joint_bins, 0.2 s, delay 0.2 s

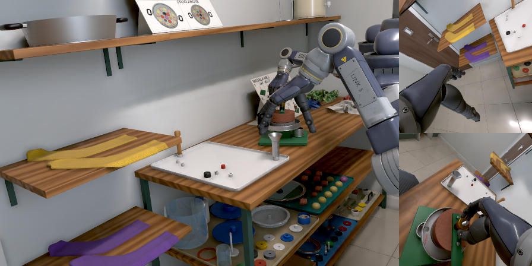R joints 67 80 -63 41 101 -104 -93, 468 -504 190, 0 1 -100, 32 95 1, 29, tips 15 23 124, 24 67 126, 6 66 126, -10 40 66, -22 39 60. L joints -93 -67 145 127 82 -114 20, 323 351 307, 0 0 -100, -100 0 0, 96, tips 15 12 123, 21 -106 124, 4 -106 125, -13 -107 122, -28 -104 102. Torso joints 581. Base. Camera 198 1250 567, 36 -89 -27, -93 -35 -9

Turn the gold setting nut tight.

150 119 127 165 126 158 183 29 128 138 127 128 128 127 128 126 127 128 128 127 129 128 126 128 128 128 128 128 128 128 255 128 128 128 128 128 128 128 128 128 128 128 128 128 128 128 128 128 128 128
